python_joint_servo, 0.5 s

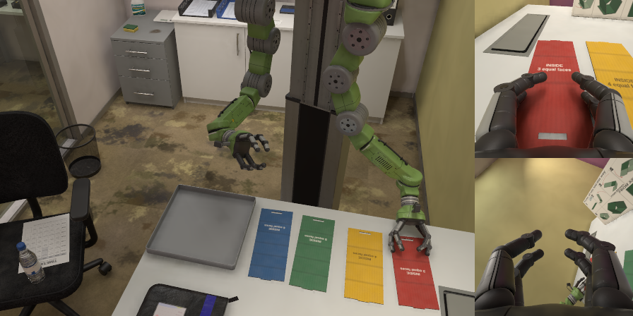R joints -6 -27 33 85 122 -72 84, 460 56 364, 38 90 20, 41 3 -91, 35, tips 18 -26 147, 18 26 146, -18 26 147, -18 -26 146. L joints 95 -19 28 48 95 -70 -5, 259 538 28, 80 39 -45, 43 -90 0, 38, tips 18 35 147, 18 -18 143, -18 -56 147, -18 57 147. Torso joints 834. Base. Camera 1363 602 1250, -63 -44 -64, -55 83 -2
right.servo_j([-0.100, -0.470, 0.582, 1.486, 2.136, -1.263, 1.463])
right.gripper.move(0.035)
right.move_thumb(0.018, -0.026, 0.147)
right.move_index(0.018, 0.026, 0.146)
right.move_middle(-0.018, 0.026, 0.147)
right.move_ring(-0.018, -0.026, 0.146)
left.servo_j([1.665, -0.333, 0.494, 0.841, 1.658, -1.225, -0.079])
left.gripper.move(0.038)
left.move_thumb(0.018, 0.035, 0.147)
left.move_index(0.018, -0.018, 0.143)
left.move_middle(-0.018, -0.056, 0.147)
left.move_ring(-0.018, 0.057, 0.147)
torso.move(0.834)
base.move(0.000, 0.000, 0.000)

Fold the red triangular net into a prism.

right.servo_j([-0.150, -0.501, 0.582, 1.519, 2.113, -1.132, 1.385])
right.gripper.move(0.036)
right.move_index(0.018, 0.026, 0.147)
right.move_ring(-0.018, -0.026, 0.147)
left.servo_j([1.666, -0.365, 0.521, 0.870, 1.644, -1.233, -0.049])
left.gripper.move(0.084)
left.move_thumb(0.018, 0.050, 0.147)
left.move_index(0.018, -0.050, 0.147)
left.move_middle(-0.018, -0.047, 0.146)
left.move_ring(-0.018, 0.046, 0.146)
